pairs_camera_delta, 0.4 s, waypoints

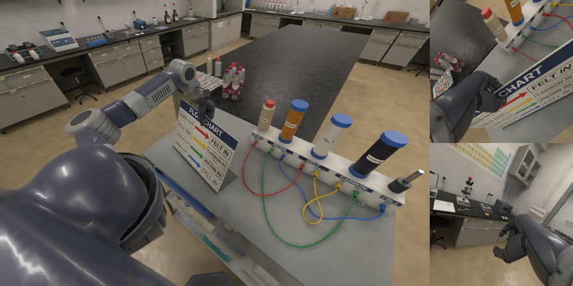R 525 508 106, 35 89 31, 17 27 -95, 15, tips 15 26 124, 15 69 126, 7 43 74, -10 40 66, -22 39 59. L -50 -86 709, -20 79 58, -74 27 -62, 1, tips 15 -43 123, 21 -62 125, 4 -58 124, -13 -57 122, -27 -59 109. Base. Head 39 46. Camera 691, 0 -69 -72

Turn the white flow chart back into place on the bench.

R: position x=+0 y=+0 z=+0 rotation rx=+0.2 ry=+0.0 rz=+0.0 grip=-1 thumb thumb_x=-1 thumb_y=+0 thumb_z=+0 index index_x=+0 index_y=+0 index_z=+0 middle middle_x=-1 middle_y=+0 middle_z=-1 ring ring_x=+0 ring_y=+0 ring_z=-1 little little_x=+0 little_y=+0 little_z=+0 | L: position x=+2 y=+0 z=+1 rotation rx=+0.2 ry=+0.3 rz=+0.3 grip=-1 thumb thumb_x=+0 thumb_y=+2 thumb_z=+0 index index_x=+0 index_y=+0 index_z=+0 middle middle_x=+1 middle_y=+0 middle_z=+0 ring ring_x=+0 ring_y=+0 ring_z=+0 little little_x=+0 little_y=+0 little_z=+0 | base forward=+0 left=+0 turn_left=+0.0
